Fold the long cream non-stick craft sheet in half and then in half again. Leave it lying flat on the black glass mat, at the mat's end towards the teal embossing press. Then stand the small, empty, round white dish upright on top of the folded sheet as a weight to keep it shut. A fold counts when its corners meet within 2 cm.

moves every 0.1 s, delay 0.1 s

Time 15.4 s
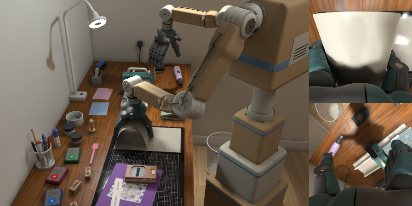C532 R518697691500600499423500436156t500404681i543593684m514593684r486593684l457593684e594626657 L475744573498600500600502491147t500585684i543412685m514412685r486412685l457412685e534668514

L501492500
L501491500t500499500
L502492500
L502492500
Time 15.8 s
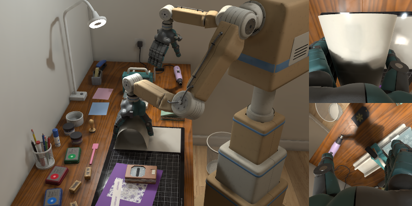C532 R518697691500600499423500436156t500404681i543593684m514593684r486593684l457593684e594626657 L475742573498600500600502491146t500584684i543412685m514412685r486412685l457412685e533667513

L502492499i500501500m500501500r500501500l500501500
L501492499
L501492500
L501492500
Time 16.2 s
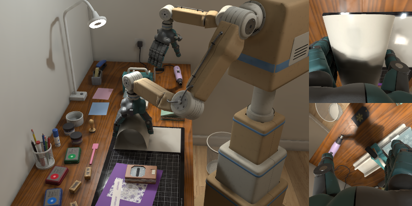C532 R518697691500600499423500436156t500404681i543593684m514593684r486593684l457593684e594626657 L475739573498600500600502491144t500584684i543413685m514413685r486413685l457413685e532666512

L502492500
L502492500
L501491500
L501491500
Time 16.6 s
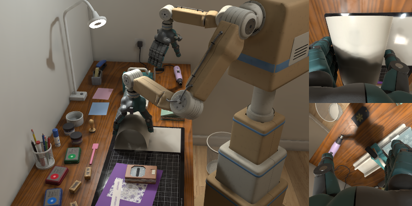C532 R518697691500600499423500436156t500404681i543593684m514593684r486593684l457593684e594626657 L475736573498600500600502491144t500584684i543414685m514414685r486414685l457414685e532666511

L501492500
L502493499
L502492499
L502492500
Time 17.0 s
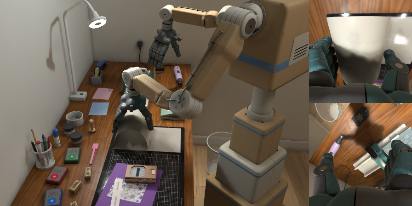C532 R518697691500600499423500436156t500404681i543593684m514593684r486593684l457593684e594626657 L475734573498600500600502491144t500584684i543414685m514414685r486414685l457414685e531664510

L501492500
L501492500
L501491500
L501491500t500506497i500499499m500499499r500499499l500499499
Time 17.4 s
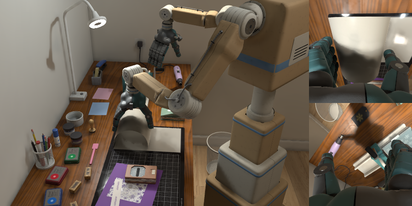C532 R518697691500600499423500436156t500404681i543593684m514593684r486593684l457593684e594626657 L475730573498600500600502491144t500584684i543414685m514414685r486414685l457414685e529663509

L502492500t500500497i500504499m500504499r500504499l500504499
L502492499t500496497i500509499m500509499r500509499l500509499
L502492499t500493498i500510499m500510499r500510499l500510499
L501493500t500491498i500510499m500510499r500510499l500510499
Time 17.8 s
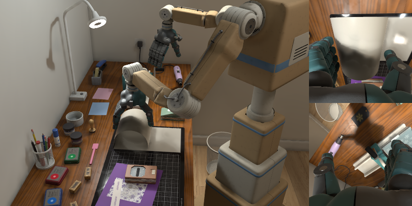C532 R518697691500600499423500436156t500404681i543593684m514593684r486593684l457593684e594626657 L475728573498600500600502491138t500583681i543419684m514419684r486419684l457419684e529662508

L501495500t500490499i500510499m500510499r500510499l500510499
Lt500489500i500511500m500511500r500511500l500511500
Lt500488500i500512500m500512500r500512500l500512500
Lt500488500i500512500m500512500r500512500l500512500
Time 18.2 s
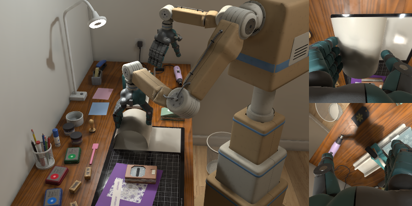C532 R518697691500600499423500436156t500404681i543593684m514593684r486593684l457593684e594626657 L475727573498600500600502491116t500573680i543431683m514431683r486431683l457431683e528662508

Lt500489500i500512500m500512500r500512500l500512500
Lt500489500i500512500m500512500r500512500l500512500
Lt500488500i500512500m500512500r500512500l500512500
Lt500488500i500512500m500512500r500512500l500512500
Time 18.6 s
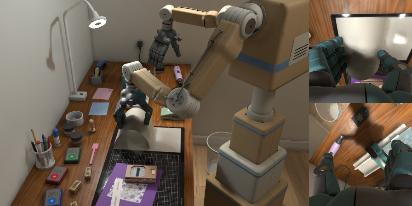C532 R518697691500600499423500436156t500404681i543593684m514593684r486593684l457593684e594626657 L475727573498600500600502491091t500561681i543445684m514445684r486445684l457445684e528662508

Lt500488500i500512500m500512500r500512500l500512500
Lt500488500i500511500m500511500r500511500l500511500
Lt500488500i500505500m500505500r500505500l500505500
Lt500495500i500504500m500504500r500504500l500504500
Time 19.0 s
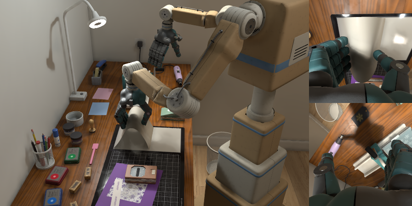C532 R518697691500600499423500436156t500404681i543593684m514593684r486593684l457593684e594626657 L475727573498600500600502491064t500548681i543459684m514459684r486459684l457459684e528662508

Lt500495500
Lt500499500i500501500m500501500r500501500l500501500
Lt500496499i500502499m500502499r500502499l500502499
Lt500493498i500504499m500504499r500504499l500504499
Lt500492498
Lt500493499i500503500m500503500r500503500l500503500
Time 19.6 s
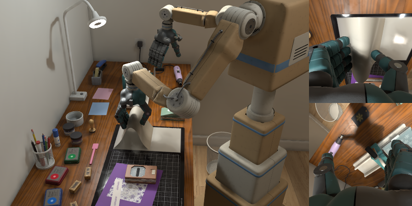C532 R518697691500600499423500436156t500404681i543593684m514593684r486593684l457593684e594626657 L475727573498600500600502491055t500542680i543462683m514462683r486462683l457462683e528662508

Li500503500m500503500r500503500l500503500
hold
Lt500499500
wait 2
Lt500501501
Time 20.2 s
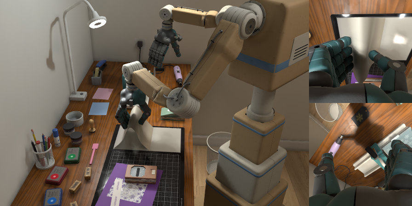C532 R518697691500600499423500436156t500404681i543593684m514593684r486593684l457593684e594626657 L475727573498600500600502491047t500538679i543465683m514465683r486465683l457465683e528662508

Lt500499502i500501501m500501501r500501501l500501501
Lt500500501i500500501m500500501r500500501l500500501
Lt500498500
Lt500497500i500501500m500501500r500501500l500501500
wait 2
Lt500498500i500502500m500502500r500502500l500502500
hold
Lt500498500i500502500m500502500r500502500l500502500
Li500502500m500502500r500502500l500502500
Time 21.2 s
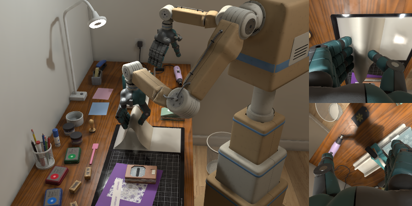C532 R518697691500600499423500436156t500404681i543593684m514593684r486593684l457593684e594626657 L475727573498600500600502491042t500535680i543467684m514467684r486467684l457467684e528662508

Lt500498500
Lt500498500i500502500m500502500r500502500l500502500
hold
Lt500498500
Lt500498500i500502500m500502500r500502500l500502500
hold
Lt500498500
Lt500498500i500501500m500501500r500501500l500501500
Li500501500m500501500r500501500l500501500
Lt500498500
Li500502500m500502500r500502500l500502500
hold
Lt500498500
Lt500497500i500502500m500502500r500502500l500502500
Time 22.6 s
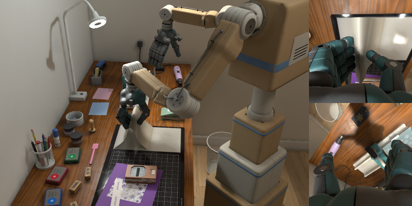C532 R518697691500600499423500436156t500404681i543593684m514593684r486593684l457593684e594626657 L475727573498600500600502491031t500530680i543473683m514473683r486473683l457473683e528662508

Lt500496499
Li500502500m500502500r500502500l500502500
Lt500496499i500502499m500502499r500502499l500502499
hold
Li500502500m500502500r500502500l500502500
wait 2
Lt500498500i500501500m500501500r500501500l500501500
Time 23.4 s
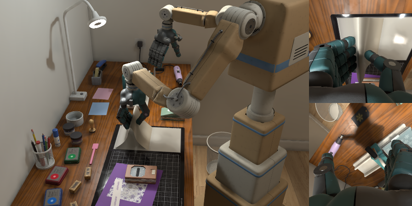C532 R518697691500600499423500436156t500404681i543593684m514593684r486593684l457593684e594626657 L475727573498600500600502491021t500524679i543477683m514477683r486477683l457477683e528662508

Li500501500m500501500r500501500l500501500
hold
Lt500498500i500502500m500502500r500502500l500502500
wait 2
Lt500498500i500501500m500501500r500501500l500501500
Lt500497500i500502500m500502500r500502500l500502500
Lt500496499
Li500502499m500502499r500502499l500502499
Lt500497499i500502499m500502499r500502499l500502499
Lt500497499
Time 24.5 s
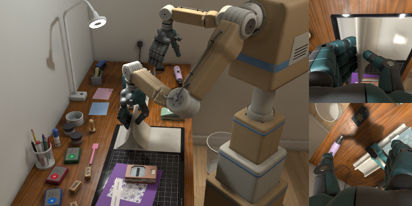C532 R518697691500600499423500436156t500404681i543593684m514593684r486593684l457593684e594626657 L475727573498600500600502491014t500520679i543480683m514480683r486480683l457480683e528662508

hold
Li500501500m500501500r500501500l500501500
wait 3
L502492500i500501500m500501500r500501500l500501500
L502485500
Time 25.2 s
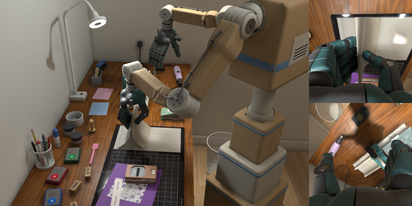C532 R518697691500600499423500436156t500404681i543593684m514593684r486593684l457593684e594626657 L475726573498600500600502491011t500519678i543482682m514482682r486482682l457482682e528661508

R505497498 L501481499
L501481499
L501482500t500499500
L502484500
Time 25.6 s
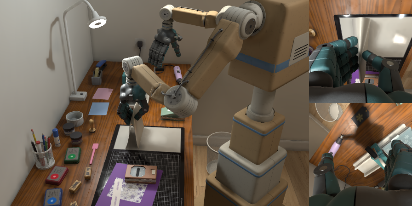C532 R518697691500600499423500436156t500404681i543593684m514593684r486593684l457593684e594627657 L475719573498600500600502491010t500518678i543482682m514482682r486482682l457482682e525658506

L502489500
Lt500499500
hold
Li500501500m500501500r500501500l500501500
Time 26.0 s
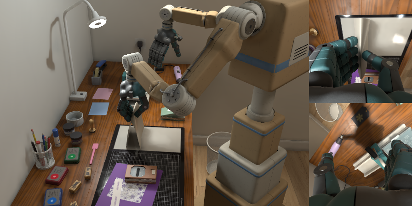C532 R518697691500600499423500436156t500404681i543593684m514593684r486593684l457593684e594627657 L475716573498600500600502491010t500518678i543482682m514482682r486482682l457482682e524657505

hold
hold
Lt500499500
hold
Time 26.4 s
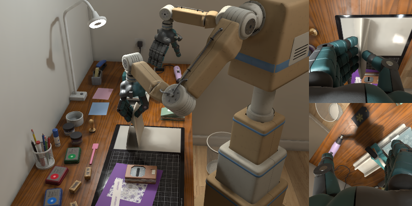C532 R518697691500600499423500436156t500404681i543593684m514593684r486593684l457593684e594627657 L475716573498600500600502491009t500517678i543483682m514483682r486483682l457483682e524657505

hold
hold
L509497499500500501500
L518497498500500502500
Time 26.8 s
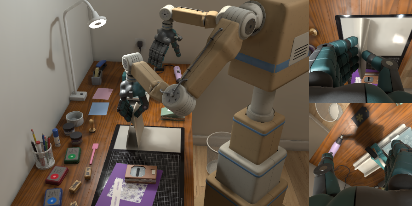C532 R518697691500600499423500436156t500404681i543593684m514593684r486593684l457593684e594627657 L475716573498600500600502491008t500517678i543483682m514483682r486483682l457483682e524657505

L523497497500500502500i500501500m500501500r500501500l500501500
L524497498501500503500
L525498498
L524499498500500502500t500499500
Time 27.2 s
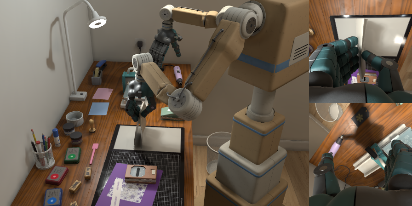C532 R519697691500600499423500436156t500404681i543593684m514593684r486593684l457593684e594627657 L484716572494600501599506491007t500517678i543484682m514484682r486484682l457484682e529659501

L523501498500500502500
L523502498500500502500
L524503498
L523505498
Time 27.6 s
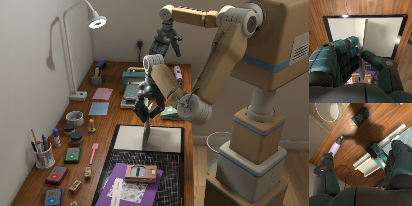C532 R518697691500600499423500436156t500404681i543593684m514593684r486593684l457593684e594626657 L494717572491600501599509491006t500516678i543484682m514484682r486484682l457484682e537663498

L522507498
L521509498
L520511498
L519512499
